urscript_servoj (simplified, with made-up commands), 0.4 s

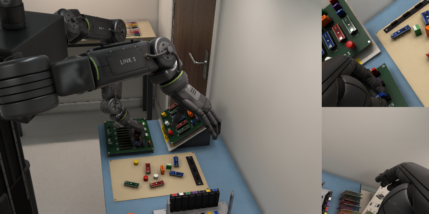R joints 122 34 -112 104 79 -67 73, 559 -100 503, 0 0 -100, 100 0 0, 81, tips 13 -10 103, 18 89 104, 3 90 105, -11 90 102, -24 88 86. L joints 36 71 -115 107 -27 -53 147, 273 373 41, 6 -11 -99, -88 -48 0, 4, tips 11 -30 105, 19 -47 105, 6 -46 105, -8 -36 47, -19 -35 43. Torso joints 922. Base. Camera 640 -829 1020, -19 82 -54, 97 24 3
right: servoj([2.1280, 0.5930, -1.9584, 1.8134, 1.3819, -1.1694, 1.2735])
right: rq_move(0)
right: set_thumb([0.013, -0.010, 0.103])
right: set_index([0.018, 0.089, 0.104])
right: set_middle([0.003, 0.090, 0.105])
right: set_ring([-0.011, 0.090, 0.102])
right: set_little([-0.024, 0.088, 0.086])
left: servoj([0.6237, 1.2437, -2.0004, 1.8617, -0.4747, -0.9252, 2.5742])
left: rq_move(243)
left: set_thumb([0.011, -0.030, 0.105])
left: set_index([0.019, -0.047, 0.105])
left: set_middle([0.006, -0.046, 0.105])
left: set_ring([-0.008, -0.036, 0.047])
left: set_little([-0.019, -0.035, 0.043])
set_torso([0.922])
set_base([0.000, 0.000, 0.0000])

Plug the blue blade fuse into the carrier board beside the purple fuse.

right: servoj([2.1263, 0.5903, -1.9585, 1.8097, 1.3821, -1.1688, 1.2727])
left: servoj([0.6246, 1.2415, -1.9997, 1.8555, -0.4726, -0.9204, 2.5742])
left: rq_move(207)
left: set_thumb([0.012, -0.025, 0.104])
left: set_index([0.019, -0.052, 0.105])
left: set_middle([0.006, -0.057, 0.106])
left: set_ring([-0.008, -0.034, 0.053])
left: set_little([-0.018, -0.033, 0.048])
set_base([0.000, 0.000, -0.0003])
